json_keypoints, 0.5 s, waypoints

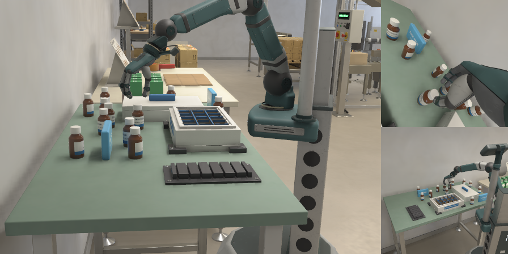R 478 446 123, 1 0 -100, 70 72 0, 37, tips 15 20 124, 21 73 125, 4 72 125. Base. Camera -110 1777 393, 28 -93 -26, -96 -29 2
{"arm": {"points": [477.2, 446.3, 242.5, 458.0, 425.5, 122.5, 498.0, 466.7, 122.6], "thumb": [15.0, 20.3, 124.0], "index": [21.1, 73.0, 125.4], "middle": [4.3, 72.5, 125.0]}, "base": [0.0, 0.0, 0.000]}

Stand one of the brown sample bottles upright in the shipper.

{"arm": {"points": [475.7, 444.1, 217.3, 455.1, 423.6, 97.4, 495.7, 464.8, 97.3], "thumb": [15.0, 20.6, 124.4], "index": [21.1, 73.5, 125.2], "middle": [4.3, 72.1, 125.1]}}
